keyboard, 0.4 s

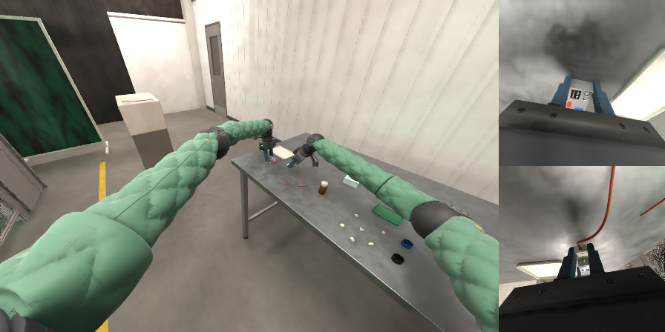R 242 538 820, -41 85 32, -63 -1 -78, 21. L 125 558 933, 13 98 -13, 71 0 71, 39. Camera 576, 0 55 83, 100 0 0

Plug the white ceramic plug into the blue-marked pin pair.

R> a28 f11 w33 i5 e5 j6 x21 L> d2 x39
